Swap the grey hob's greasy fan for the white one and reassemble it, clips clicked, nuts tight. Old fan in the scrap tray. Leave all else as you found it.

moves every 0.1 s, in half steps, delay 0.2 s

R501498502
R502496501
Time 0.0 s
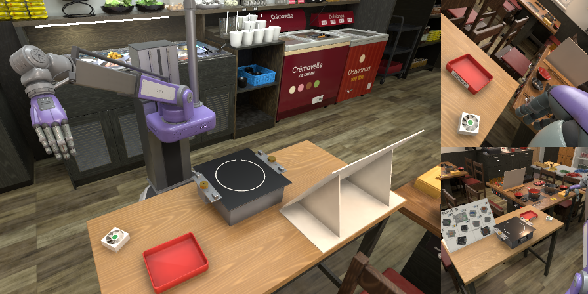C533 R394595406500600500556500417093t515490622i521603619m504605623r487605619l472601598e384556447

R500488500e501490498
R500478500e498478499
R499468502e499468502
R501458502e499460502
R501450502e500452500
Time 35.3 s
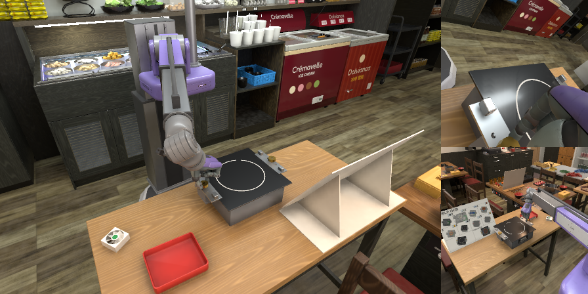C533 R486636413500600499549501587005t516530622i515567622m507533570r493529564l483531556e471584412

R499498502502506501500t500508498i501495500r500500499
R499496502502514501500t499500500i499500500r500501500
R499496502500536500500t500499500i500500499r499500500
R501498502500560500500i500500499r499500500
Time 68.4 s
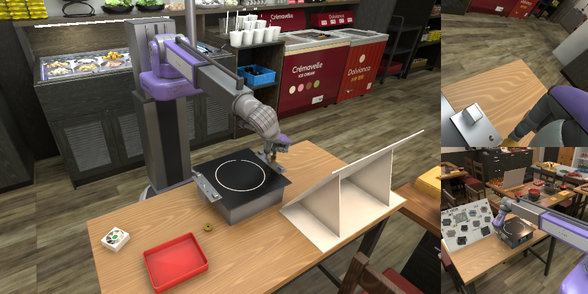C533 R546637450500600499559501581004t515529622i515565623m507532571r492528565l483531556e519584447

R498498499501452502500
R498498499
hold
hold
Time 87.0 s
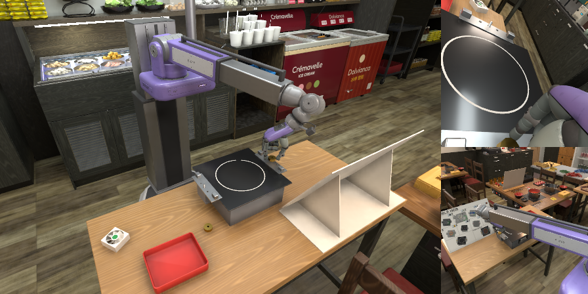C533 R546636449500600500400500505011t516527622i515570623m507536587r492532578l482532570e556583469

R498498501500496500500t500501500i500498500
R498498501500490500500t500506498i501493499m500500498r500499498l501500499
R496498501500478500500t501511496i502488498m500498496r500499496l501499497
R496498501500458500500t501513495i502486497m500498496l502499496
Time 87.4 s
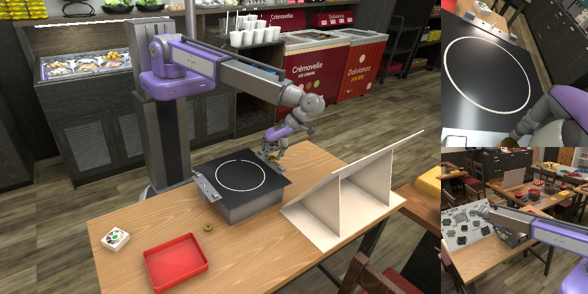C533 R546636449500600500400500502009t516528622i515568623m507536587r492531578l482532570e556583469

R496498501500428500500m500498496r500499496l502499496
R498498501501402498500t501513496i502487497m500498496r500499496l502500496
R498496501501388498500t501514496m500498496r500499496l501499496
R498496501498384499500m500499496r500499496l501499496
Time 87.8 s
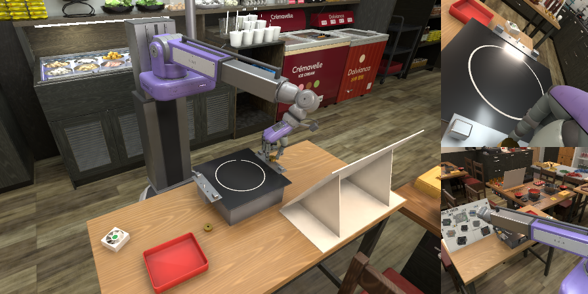C533 R546636449500600500405500468006t516529621i515566623m507534582r492530574l483531565e553583476

R498498501498382499500m500499496r500499496l500499496
R498498501499384498500m500499496r500499496
R496498501499384498500m500499496r500499496
R498498501499384498500m500499496r500499496l501501499
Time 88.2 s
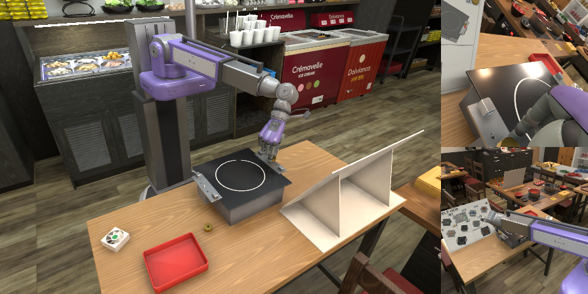C533 R546636449499600501463501407005t516529621i515566623m507532577r492529569l483530560e534583493

R498498501499384498500
R498498499499384496500t500512496i502486497m500500497r500500497l500501499
R496498499501386496500
R496498499501384496500
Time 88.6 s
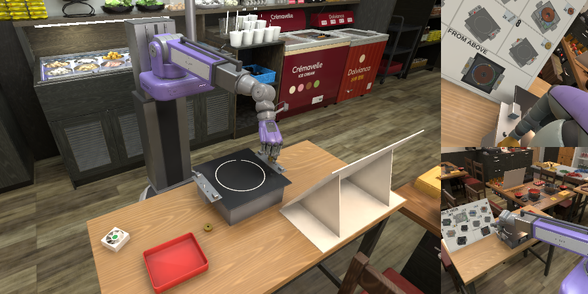C533 R546636450498600500530501405004t516530621i515567623m507531573r492528566l484530558e520583494

R496498499501384496500m500501498r500501498
R498498499501382496500
R498498499501384496500
R498498499502384499500
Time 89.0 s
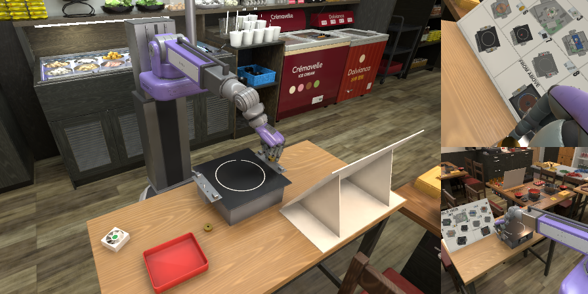C533 R546636450499600499592501461004t515530621i515567623m507532570r492529565l483531557e506583478

R498498499502384499500
R498498499504384499500
R498498499504382499500
R498498499504382501500
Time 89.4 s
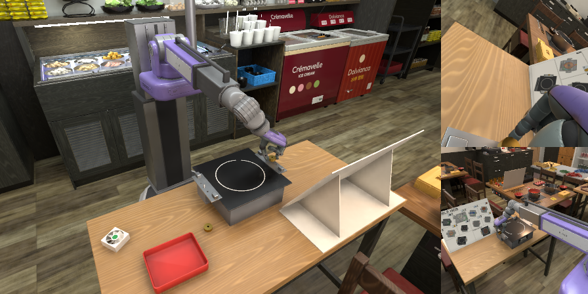C533 R546636449499600498596501527005t515530621i515567623m507532570r492529565l483531557e507583463

R500498500502384501500
R500498500502388501500
R498496499504404501500
R498496499503424503500
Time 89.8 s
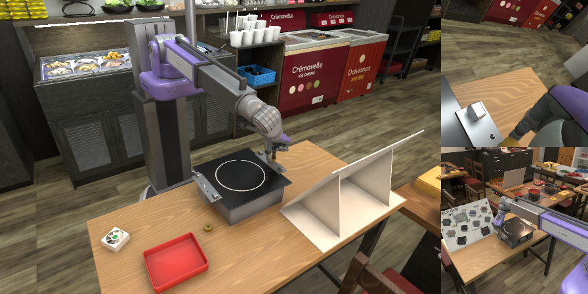C533 R546636449501600499549501587005t515530621i515566623m507532570r492529565l483531557e520583446

R498498501501456502500
hold
hold
Rt502512497i502487498r499500498
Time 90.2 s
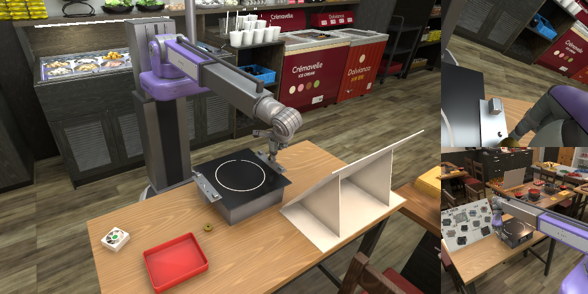C533 R546636449500600500508500600005t515530621i515566623m507532570r492529565l483531557e533583442

R498496499500504500500t501506499i501494499r500500499
R498496499500514500500t500500499i500500499r501500500
R498498499500536500500t500500499i500501500r501500500
R498498501500560500500t500499500i500501500
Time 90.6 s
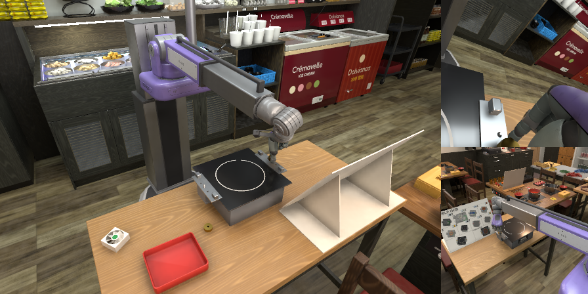C533 R546636449500600500511500599006t515529622i516567623m507532570r493529565l483531557e532583442

R498498501500590500500t500499500i500501500r499500500
R498498501501610498500t500498500i500502500
R498498501499622498500t500497500i500504500
R498496501499626498500i499504499
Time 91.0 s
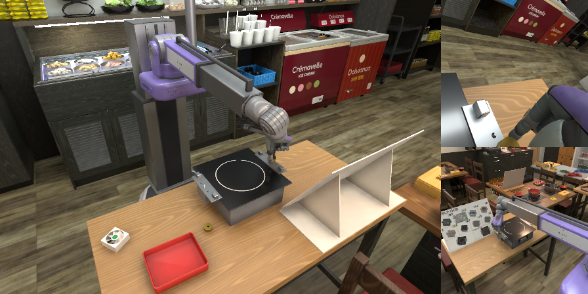C533 R546636449499600500560501580009t515527621i516569623m507532570r493529565l483531557e520583446

R497496503499626498500t500497500i499502499m500500503r500500502l500500502
R497496503499626498500t500497501i500501500m500500507r499501507l500501505
R497498503498626499500m499502511r499501506l500500505
R498498501498624499500i500501500m499503508l500501508
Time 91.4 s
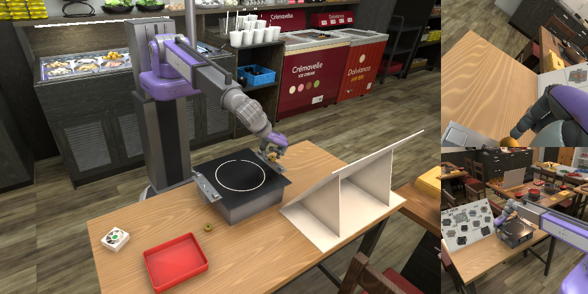C533 R546636449499600501600501509014t515524622i515572623m507532573r492529568l483531559e506583464

R498496501496620499500m500502505r500501503l499501505
R499496502496616499500m500501503r500501503l499502504
R499496502496614499500m500501503r500501503l500501502
R502496501496614501500m500501503r500501503l500501502
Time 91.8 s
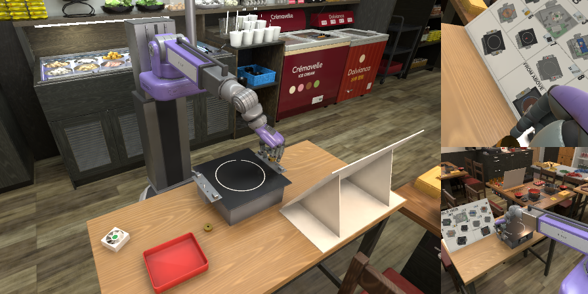C533 R546636449499600502581501442017t515522622i515573623m507535581r492530573l482532565e506583480

R502496501498616501500m500501503r500501503
R500496500498620501500l500500504
R498498499497624503500m500501502
R498498499497626503500
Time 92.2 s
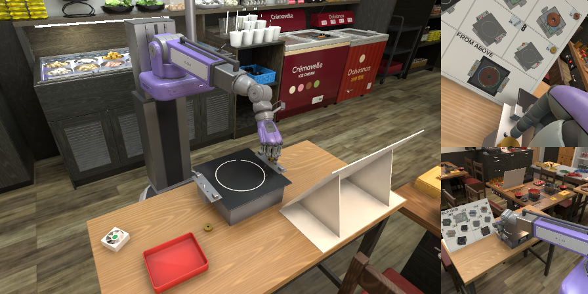C533 R546636450501600502509502400017t515522622i515573623m507536585r492532577l482533568e522582494

R500496500499626504500
R500496500499626504500
R500496500499626504500
R498498499501626502500
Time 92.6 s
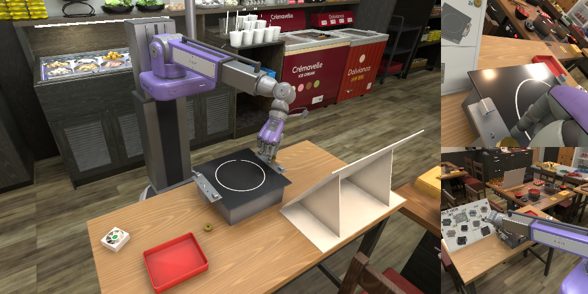C533 R546636450502600500440501420018t515522622i515573623m507536586r492532578l482532571e537583491

R498496499501614502500
R498496499503596503500
R498496499501564502500
R498498499502530501500
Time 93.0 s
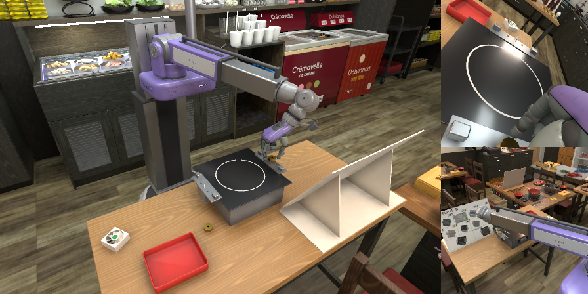C533 R546636449501600499400500493018t515522622i515573623m507536586r492532578l482532571e555583472

hold
R498498501
hold
Rt500503500
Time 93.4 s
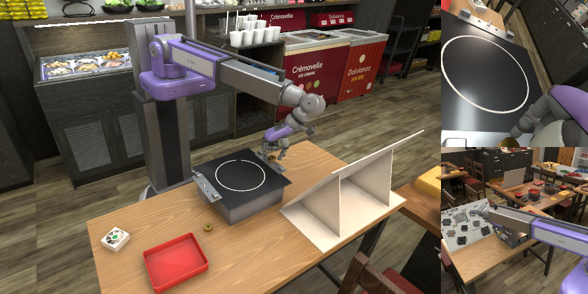C533 R546636449500600500400500507018t515522622i515573623m507536586r492532578l482532571e556583469

Rt500506500i500498501
R498498501500498500500
Rt500505500i500497500
R498498501500496500500t500505500i500494500
R496498499500496500500t500500499i500493499
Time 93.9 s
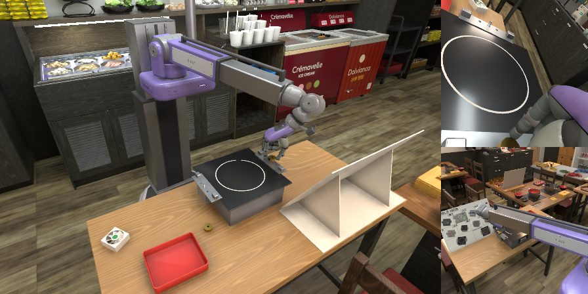C533 R546636449500600500400500506012t515527622i515572623m507537586r492532578l482532571e556583468

R496498501500496500500
R496498501500496500500t500505499i500498500
R498496501500490500500t501512497i501494499m500499498r500499497l501500498
R498496499500476500500m500498496r500499496l502499496
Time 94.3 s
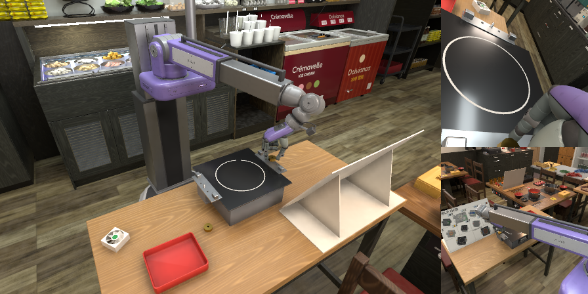C533 R546636449500600500400500504010t515527622i515567623m507537586r492532578l482532571e555583469

R498498499500458500500i501493499m500498496r500499496
R496498501500428500500t500509498m500498496r500499496l502499496
R496498501501402498500i501492499m500498496r500499496l501499496
R496496501499386498500t501509498m500499496r500499496l501499496
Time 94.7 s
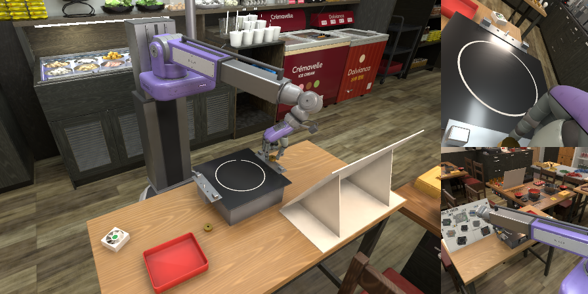C533 R546636449500600500401500484007t515529622i515567623m507535583r492531575l483531567e555583473

R496498501498384499500t501511497i501491499m500499496r500499496l501499496
R498498501498384499500t501512496i501490498m500499496r500499496l501500497
R498498501498384499500t502514495i502490498m500499496r500499496l501500497
R498498501499384498500t502515495i502488498m500499496r500499496
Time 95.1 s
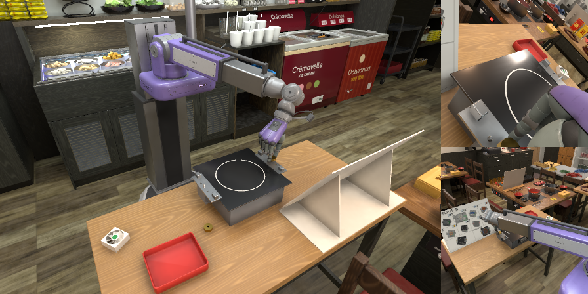C533 R546636449499600501438500421006t515529622i515566623m507533578r492529570l483530561e543583488

R496498501499384498500t501515495m500499496r500499496l500500498
R496498499501384496500i502487497m500500496r500500496
R498498499501384496500l500501499
R498498499499384496500
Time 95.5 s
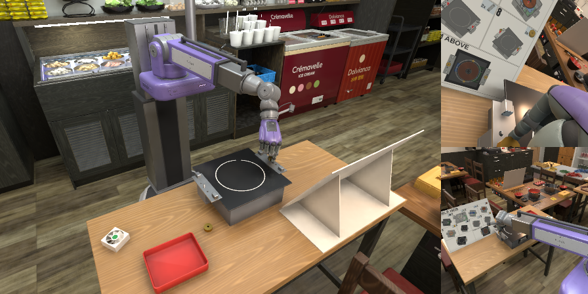C533 R546636450498600501521501402004t515530622i516567623m507532572r492528566l483530558e520582493

R498498499499386496500
R496498499501384496500
R498498499501382496500
R498496499501382496500
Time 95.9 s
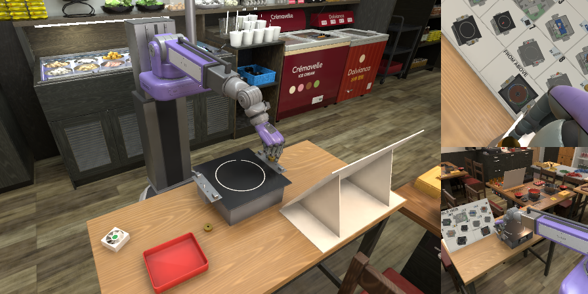C533 R546636450498600500577501436004t515530622i516567623m507532571r492529565l483531557e509583487

R500496500502382499500t502513496i501486497m500500499r499500498
R501498498502384499500
R501498498504382499500
R498496499504384499500
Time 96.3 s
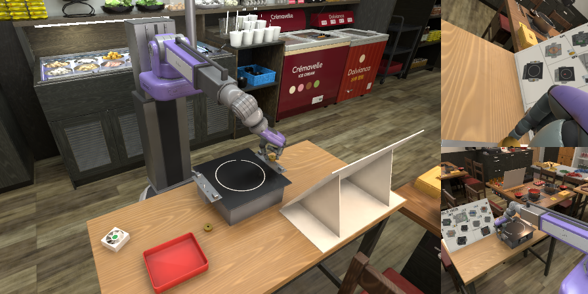C533 R546636450499600498600501509004t514531622i515567623m507532570r492529564l483531557e505583468

R498496499504382501500
R500498500504384501500
R500498500504386501500
R500496500504402501500
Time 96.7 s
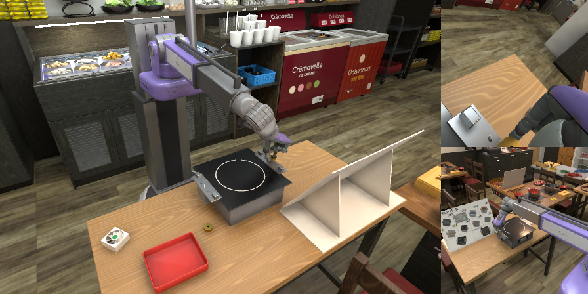C533 R546636449500600498565501576004t515530622i515567623m507533570r492529564l483531557e515583450

R499496502502424501500
R498494501502456501500
R498492501
R498492501
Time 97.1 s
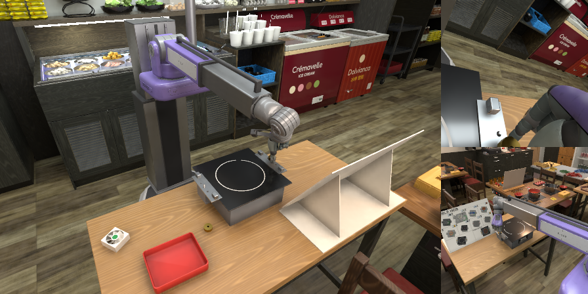C533 R546636449501600500508500600004t515530622i515567623m507532570r492529564l483531557e533583442

R498492501
hold
hold
hold
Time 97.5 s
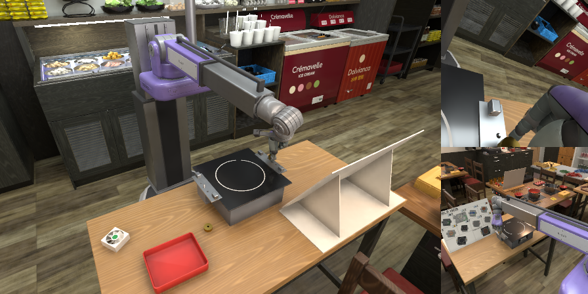C533 R546635449500600500507500600004t515530622i515567623m507532570r492529564l483531557e533583442

R498488501
R498476499500502500500
R499460489500514500500
R499454475500530500500
R498460456500554500500t503513496
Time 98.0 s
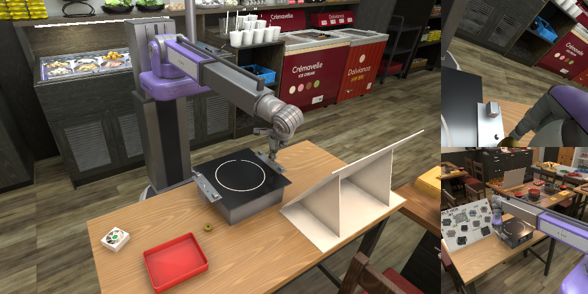C533 R546633449500600500508500600004t515530622i515567623m507532570r492529564l483531557e533581442

R500474442498572499500t503511497i501489498l501500500
R498484435498584499500t503510497i501490498
R499490433498586499500t502511497i502489498
R499490433498586499500t502513496i502487497
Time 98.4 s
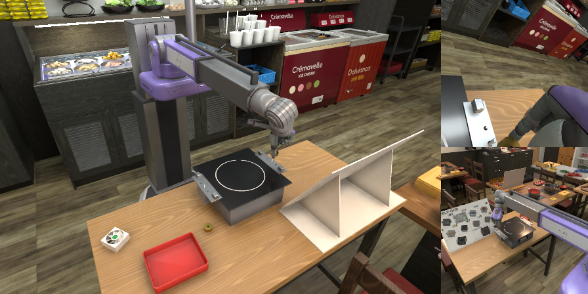C533 R546626442500600500538500592005t515530622i515567623m507532570r492529564l483531557e526575436

R499492433498586499500t501513496
R500492434498586499500
R499492433498588499500
R500490434496586499500
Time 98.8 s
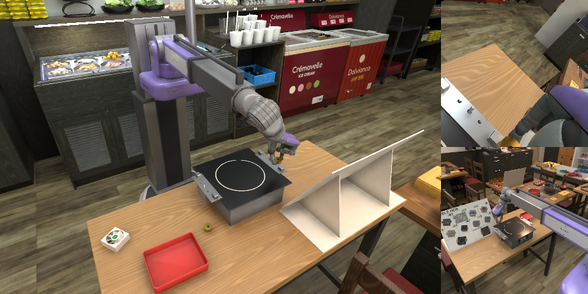C533 R547625429498600500582501557005t516530622i515567623m507532570r492529564l483531556e515573432

R500490434496586499500
R499490433496586499500
R499492431498586499500
R500492434498586501500
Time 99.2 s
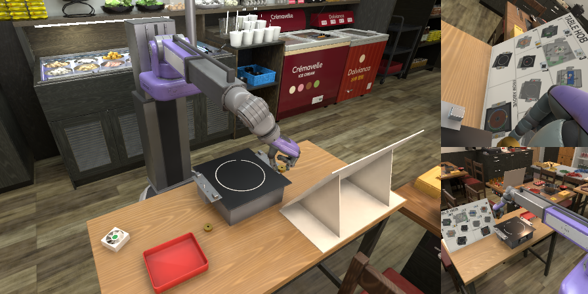C533 R547623415498600500600502504004t516530622i515567622m507532570r492529564l483531556e509572433

R500496434498586501500
R500514434496586501500
R501538438496578501500
R501574454496560501500
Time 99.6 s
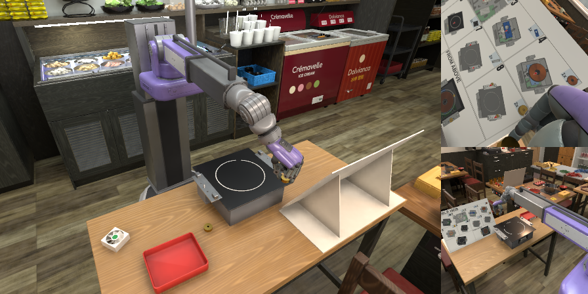C533 R547623402498600502586503448004t516530622i515567622m507532570r492529564l483531556e511571435

R500600473498538501500
R499616487498522501500
R500616494498512501500
R499606496498508499500
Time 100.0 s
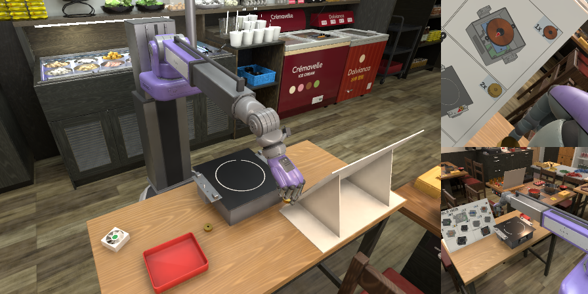C533 R548638392498600502556503417004t516530622i515567622m507532570r492529564l483531556e518587434

R499588498498506499500
R498560499
R498536501
R498516501
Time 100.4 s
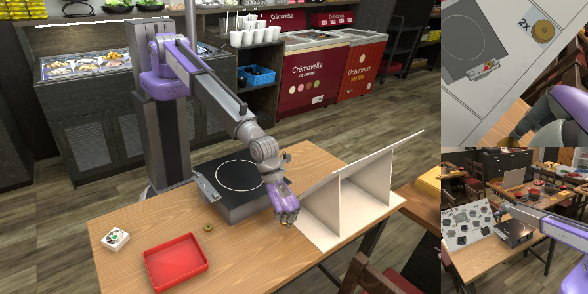C533 R548656391498600502552502414004t516530622i515567622m507532570r492529564l483531556e519600434

hold
hold
hold
R498498499t501507498i501493499r500500499
